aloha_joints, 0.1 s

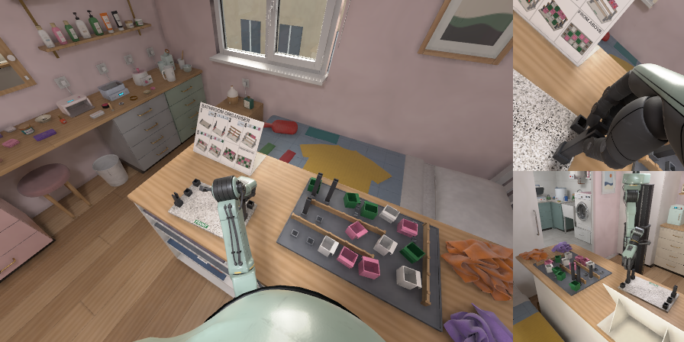R joints -35 13 118 -21 -98 28, 538 255 151, 0 1 -100, 100 -3 0, 15, tips 20 38 149, 30 73 150, 8 72 150, -13 51 68. Torso joints 713. Base. Camera 104 28 844, 64 24 -73, 35 -94 0
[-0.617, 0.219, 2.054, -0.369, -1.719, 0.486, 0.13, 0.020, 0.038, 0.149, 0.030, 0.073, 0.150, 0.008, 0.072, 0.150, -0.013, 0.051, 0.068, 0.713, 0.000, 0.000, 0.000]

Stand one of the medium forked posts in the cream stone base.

[-0.615, 0.216, 2.048, -0.368, -1.713, 0.487, 0.00, 0.020, 0.051, 0.145, 0.029, 0.067, 0.148, 0.007, 0.064, 0.147, -0.013, 0.051, 0.068, 0.713, 0.000, 0.000, 0.000]
